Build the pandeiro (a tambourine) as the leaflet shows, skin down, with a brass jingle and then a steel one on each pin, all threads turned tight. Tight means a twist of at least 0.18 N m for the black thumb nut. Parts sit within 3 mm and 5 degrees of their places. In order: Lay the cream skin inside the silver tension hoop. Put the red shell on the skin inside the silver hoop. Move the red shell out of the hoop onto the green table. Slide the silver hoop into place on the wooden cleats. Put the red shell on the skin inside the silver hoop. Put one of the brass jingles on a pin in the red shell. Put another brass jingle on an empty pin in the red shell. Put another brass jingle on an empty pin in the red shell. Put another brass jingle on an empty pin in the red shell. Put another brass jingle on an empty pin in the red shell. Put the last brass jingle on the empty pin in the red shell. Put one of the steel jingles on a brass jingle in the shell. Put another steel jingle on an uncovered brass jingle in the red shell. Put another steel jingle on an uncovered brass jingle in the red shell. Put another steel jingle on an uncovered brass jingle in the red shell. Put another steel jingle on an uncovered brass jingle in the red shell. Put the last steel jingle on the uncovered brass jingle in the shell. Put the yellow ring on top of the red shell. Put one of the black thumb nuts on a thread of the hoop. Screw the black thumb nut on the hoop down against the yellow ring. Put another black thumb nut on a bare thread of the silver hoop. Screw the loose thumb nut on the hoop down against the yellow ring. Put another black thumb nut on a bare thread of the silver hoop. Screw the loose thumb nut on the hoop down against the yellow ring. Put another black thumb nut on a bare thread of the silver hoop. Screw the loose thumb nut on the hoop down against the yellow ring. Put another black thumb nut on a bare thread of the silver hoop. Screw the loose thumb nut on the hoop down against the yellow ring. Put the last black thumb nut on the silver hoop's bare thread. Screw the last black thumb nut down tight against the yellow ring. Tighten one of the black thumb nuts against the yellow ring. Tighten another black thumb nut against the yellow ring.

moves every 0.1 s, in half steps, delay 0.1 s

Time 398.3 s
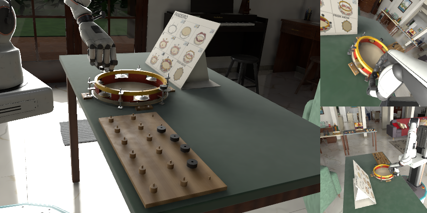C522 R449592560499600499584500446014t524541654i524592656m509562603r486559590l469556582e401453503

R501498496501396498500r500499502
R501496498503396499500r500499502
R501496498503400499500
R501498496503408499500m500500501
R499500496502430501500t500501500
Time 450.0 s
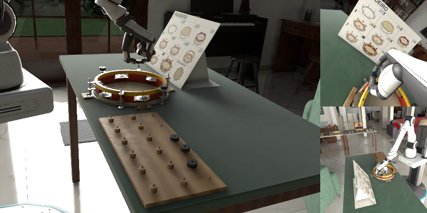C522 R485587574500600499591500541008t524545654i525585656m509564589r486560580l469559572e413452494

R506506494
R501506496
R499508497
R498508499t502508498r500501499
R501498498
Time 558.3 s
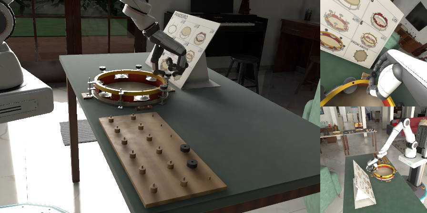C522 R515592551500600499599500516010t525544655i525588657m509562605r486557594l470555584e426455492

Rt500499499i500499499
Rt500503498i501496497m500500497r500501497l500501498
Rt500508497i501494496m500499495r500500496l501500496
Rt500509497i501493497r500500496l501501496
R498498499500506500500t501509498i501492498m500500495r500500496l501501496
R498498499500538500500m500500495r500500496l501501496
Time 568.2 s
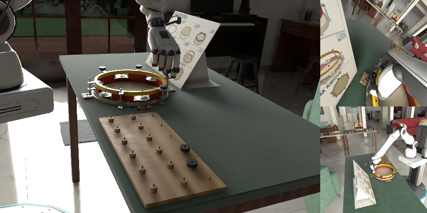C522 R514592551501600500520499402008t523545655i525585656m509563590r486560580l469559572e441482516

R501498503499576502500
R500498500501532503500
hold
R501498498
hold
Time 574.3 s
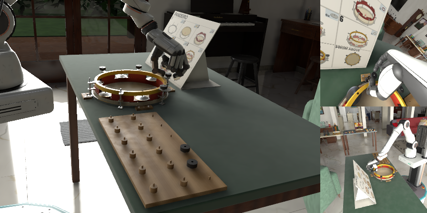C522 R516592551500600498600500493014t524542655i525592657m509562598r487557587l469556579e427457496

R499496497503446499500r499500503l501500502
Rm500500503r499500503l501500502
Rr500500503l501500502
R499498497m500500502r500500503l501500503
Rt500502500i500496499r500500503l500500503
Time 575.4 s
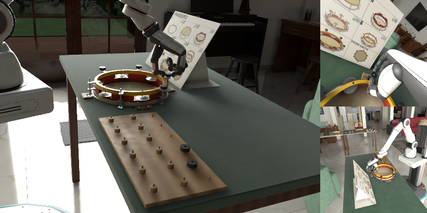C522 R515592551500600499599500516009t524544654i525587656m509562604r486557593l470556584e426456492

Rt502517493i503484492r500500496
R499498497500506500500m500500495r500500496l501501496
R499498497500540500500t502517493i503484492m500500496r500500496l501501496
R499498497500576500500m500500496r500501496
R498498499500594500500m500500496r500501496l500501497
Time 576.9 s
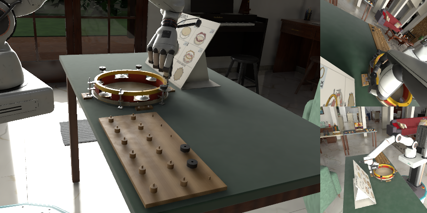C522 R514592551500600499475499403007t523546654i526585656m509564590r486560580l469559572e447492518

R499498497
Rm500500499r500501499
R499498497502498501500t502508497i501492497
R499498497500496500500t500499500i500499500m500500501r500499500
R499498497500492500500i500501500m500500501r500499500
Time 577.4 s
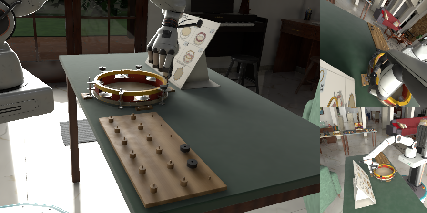C522 R514592551500600499477499403008t522545654i526585657m509564589r486560579l469559572e447492518

R499500497500488500500t500499500i500502500
R499498497501480498500t500499500i500502500
R499498497501466498500t500497500i499503500
R499498497500446500500t500496500i500503500
R499498496500424500500
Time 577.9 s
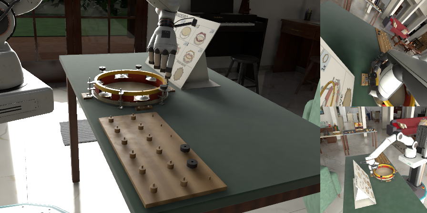C522 R514592551499600499506499400014t522541654i525589657m509564590r486560580l469559572e442484517

R501496496501412498500t501499500i500502500m500499503r500499502l500499502
R501494496501410498500t501501500i499502500m500499508r500496504l501496504
R501496496501410498500m500498510r500498508l501497507
R501496496501410498500t501501500m500499510l501499505
R501496498501408498500m500499507r500500504l501500503
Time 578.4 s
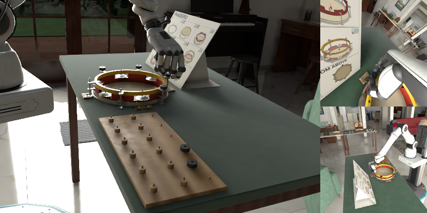C522 R515592550499600499579500439015t523541654i525592657m509562600r486557587l469556578e430465506

R503496499501410498500r500500503l500501504
R503496499503410499500r500500503l500501504
R501498498503408499500m500500501r500500503l500500504
R499496497503434499500r500500503
R499496496503472499500r500500503
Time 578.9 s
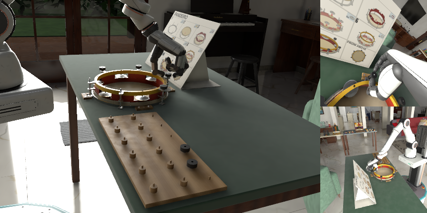C522 R515592551500600499599500514014t524541654i525592657m509561605r486557591l469556583e426456493

R501496498503494499500l501499501
Rm500501501
Ri500499500
Rt500505500i500495500
hold
Ri500495500
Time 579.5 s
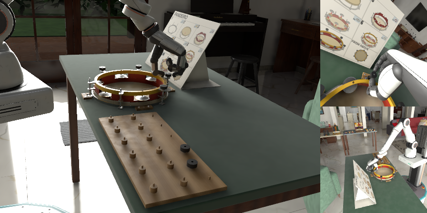C522 R515592551500600499599500517011t524543655i525589657m509562605r486557594l470555584e426455492

Rt500498500i500499500
Rt501505497i501493496m500500498r500501498l500501498
Rt502512494i503487493m500499495r500500496l501500496
Rt502517492i503483491r500500496l501501496
Rt502516494m500500495r500500496l501501496
R498496499500526500500t502517494i503484493m500500495r500500496l501501496
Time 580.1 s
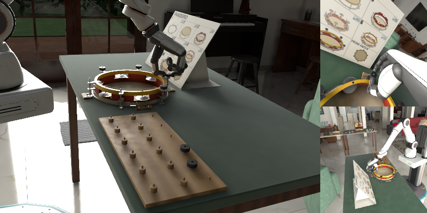C522 R515592550500600499599500517007t524545653i525586656m509561601r486557590l470556580e426456492

R498496499500564500500r500500496
R498496499500588500500m500500496r500501496l500501497
R498496499500596500500t504517493m500500496r499501496l500501497
R496496499497600501500
R496496501497600501500m500500496r499501497l500501497
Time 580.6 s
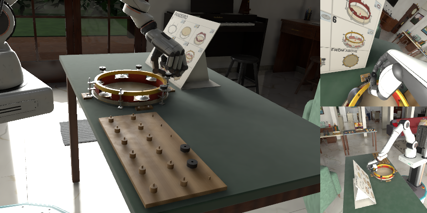C522 R515592550501600500587499450006t521545654i526584656m509562594r486558583l470558575e429464505

R495498503499602502500
R496498501499602502500t506517492m500501497r500502498l500501498
R497498501499604502500
R497498501499606502500t507517493m500502498r500502498l500501499
R497498501499592502500
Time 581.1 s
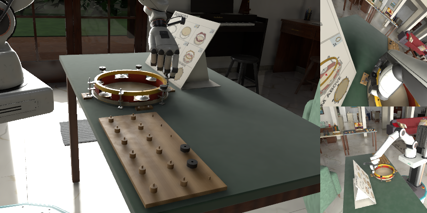C522 R514592551501600499508499400006t520546654i526584656m509563590r486559581l469559573e443485517

R498498499501554503500
hold
hold
hold
R498498499499498502500t505511495i501491495
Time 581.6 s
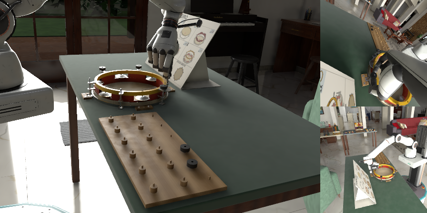C522 R514592551500600499476499403007t521546654i526584656m509564589r486560579l469560572e447491518

R499498497500494500500t501503499i500498499
R499498497500492500500t500499500i500501500
R499496497500488500500t500499500i500501500
R499498497500474500500t501498500i500501500
R499498497500458500500t501498500i500502500
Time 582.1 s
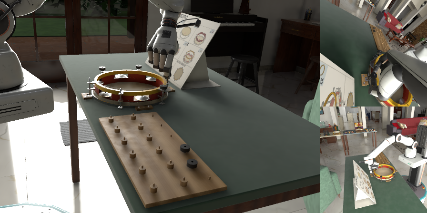C522 R514592551500600499485499401010t520544654i526586656m509564589r486560579l469560572e445488517

R499498497500434500500t501496500i500504500
R501498496501412498500t500496500
R501496496501402498500t500498500
R499494496501400498500t501501500i499502500m500498507r500500504l501498505
R501496496501400498500t503502500m500497510r500498505l500498504
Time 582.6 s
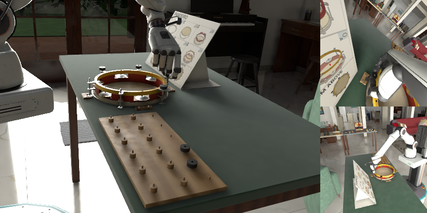C522 R515592551500600499557499418016t521540654i526590656m509564589r486560580l469560572e433469510

R501496496501406498500i499501500m500498511r500497510l501497508
R499496497501444498500m499500509r500499506l500499505
Rr500500505l500500504
R498498499m500501504r500500503l501500502
Rr500500503l501500502
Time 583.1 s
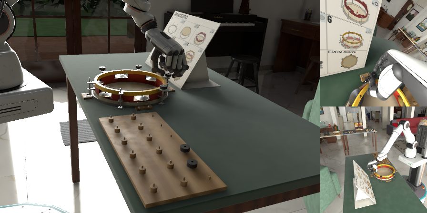C522 R515592551500600499591499459014t524541654i525592656m509561603r486558590l469557581e428461502

Rt501503500i500497500m500500502r500499504l501499504
Rt501505500i500495500
hold
Rt500498500i500495500
Rt500501499i500497499r500500499l501500499
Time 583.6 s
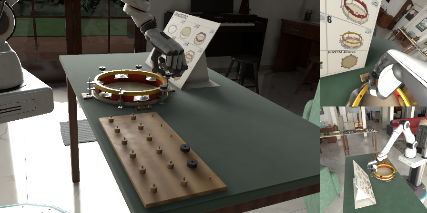C522 R515592551501600499591499459010t524543654i525588657m509561605r486557594l470556585e428461502

Rt501509496i502491495m500500496r500500496l501500497
Rt502516493i503486492m500499495l501500496
Rt502517493i503485492r500500496l501500496
R501498498500504500500t502517494i503484493m500500495r500500496l501501496
R501496498502530501500m500500495r500500496
R501496498502558501500r500501496l500501497
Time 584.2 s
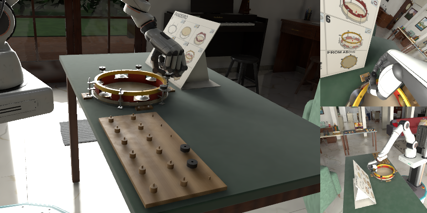C522 R515592550500600500587499450007t523545654i526586656m509561597r486557587l471557579e428462503

R498498499500570500500t503517493m500500496r500501496l500501497
R497498501497572501500m500500496r500501496l500501497
R497498501499572502500
R498498499499574502500t506516493m500501497r499501497l500501497
R496498499499574502500
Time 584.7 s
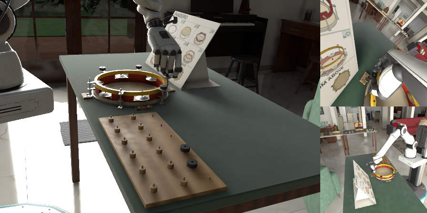C522 R515592551501600499536499407005t520546654i527585656m509561592r486558582l470558574e437476514

R497498501499568502500
R498498499499542502500t508516493m500502498r500502498l500501499
hold
hold
Rt509516493r499502499
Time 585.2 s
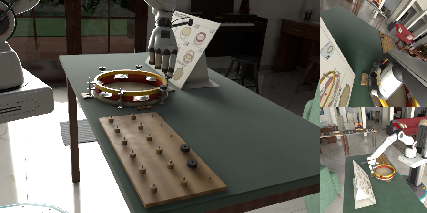C522 R514592551500600499506499400006t519547654i527585656m509564589r486560580l469560572e442484517

R499498497502504501500
R499498497502518501500
R498498499500534500500
R500498500500540500500t510516492
R500498500500538500500
R498498499500524500500
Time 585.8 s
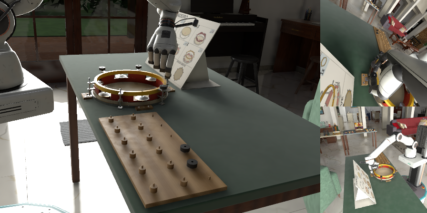C522 R514592551500600499482499402006t520546654i527585656m509564589r485561579l469560572e447491518

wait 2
Rt507513495i501490495
Rt502504499i500496499
Rt500499500i500501500
Rt500499500
R499498497t501498500i500502500
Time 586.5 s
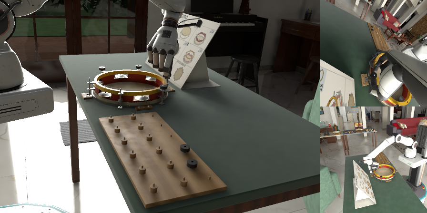C522 R514592551500600499476499403009t520545654i527586656m509564589r485561579l469560572e447492518

Rt501498500i500502500
Rt501495500i499506500m500499502r500499502l500499502
Rt502493500i498508500m500499508l500500504
Rt503495500i498506500m500497510r500497508l500498505
Rt502499500m500498510r500498505l501497508
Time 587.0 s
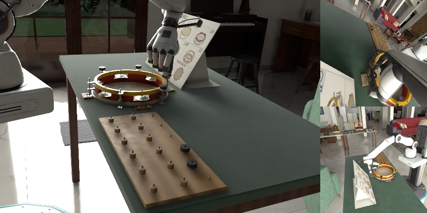C522 R514592551500600499476499403019t522537654i525595656m509562596r486559583l468559576e447492518

Rm500500508r501496506l501498505
Rr501497505
R501494498t501500500m500501503r500498504l501500502
R499478496m500500502r500500503
R499460489l500500502
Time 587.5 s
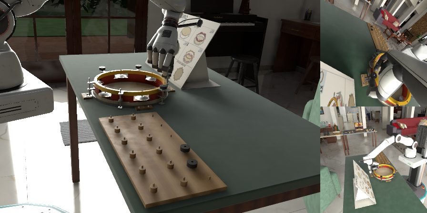C522 R514590551500600499475499403019t524538654i525595656m509562605r486555591l469557582e447491517

R501446471500498500500r500501502l500499502
R504444447500494500500
R508456414500486500500l501499501
R509476390500480500500r500501501
R508492379500478500500
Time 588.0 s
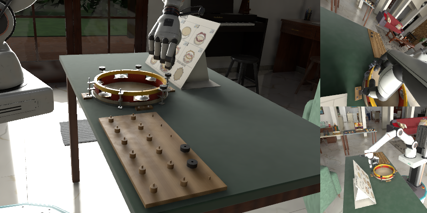C522 R516578534500600500485500401019t524538654i525595656m509562605r486556593l470556584e442474506

R508496373497476501500
R509498375497472501500
R511498378498470499500
R509498375496468499500
R510498373496468499500
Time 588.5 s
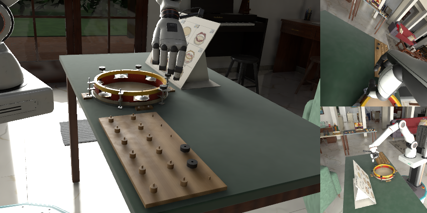C522 R518578499499600500513500401019t524538654i525595656m509562605r486557593l470556584e434458487

R509498375496468499500
R509498377497468497500
R508498375499470497500
R509498377498470499500
R509498375496472499500
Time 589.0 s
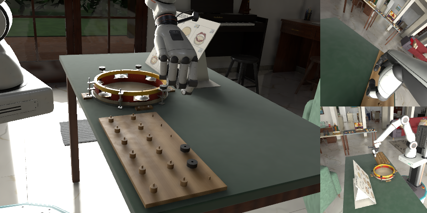C522 R521578466499600501542501409019t524538654i525595656m509562605r486557593l470556584e424449471

R511498378497474497500
R508498385497478497500
R508498400497482497500
R508498414499486497500
R505498428498490499500
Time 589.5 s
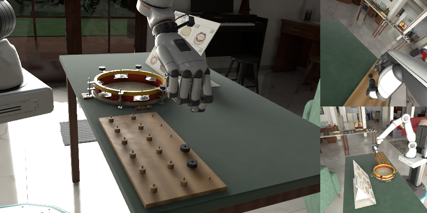C522 R523578436499600501560501420019t524538654i525595656m509562605r486557593l470556584e420447461

R504498447
R504498461497498497500
R504498480
hold
R500498500
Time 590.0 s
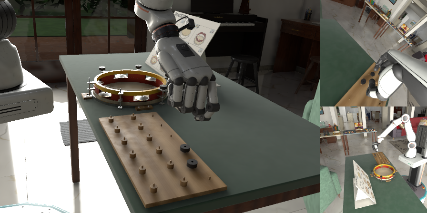C522 R524578428500600500562500422019t524538654i525595656m509562605r486557593l470556584e420447459

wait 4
R499498502
hold
R497498501
hold
hold
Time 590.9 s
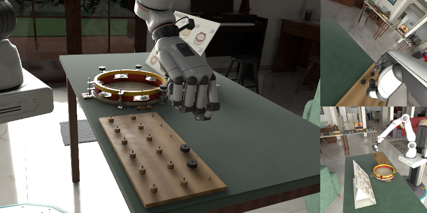C522 R524578428500600500562500422019t524538654i525595656m509562605r486557593l470556584e420447459

hold
R499500502 B500499500
R497500503 B499498500
R496500505 B499497500
R496498507 B499497500
R495498509 B499496500
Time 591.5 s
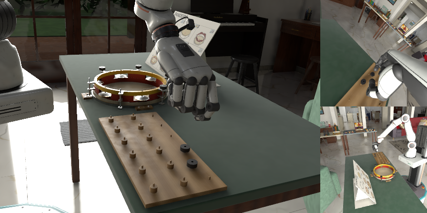C522 R524578428500600500562500421019t524538654i525595656m509562605r486557593l470556584e420447458

R495498511 B498495500
R494500513 B498494500
R492500512 B498493500
R493498515 B498492501
R493498517 B497492501
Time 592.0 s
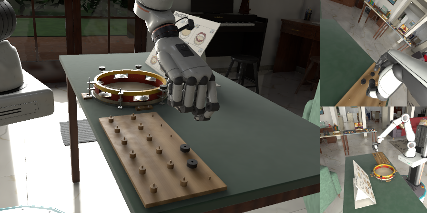C522 R524578428500600499562499421019t524538654i525595656m509562605r486557593l470556584e421447456

R492498519 B497491500
R490498518 B497491500
R490500518 B497490500
R489500522 B497489500
R490500524 B497488500
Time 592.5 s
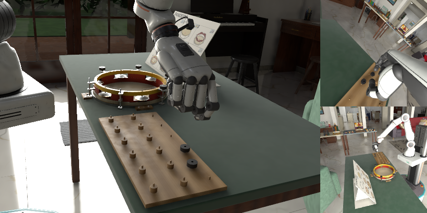C522 R524578428500600499562499422019t524538654i525595656m509562605r486557593l470556584e421446452

R490500524 B496488501
R488498524 B496487501
R487498523 B496487500
R488500526 B496486500
R487500527 B495486500
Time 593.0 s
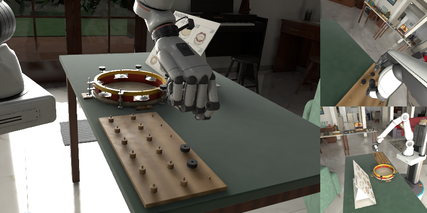C522 R524578429500600499562499422019t524538654i525595656m509562605r486557593l470556584e422446447

R487500527 B495486500
R487500529 B495485500
R487500529 B495484501
R487498529 B495484501
R486498531 B495484500
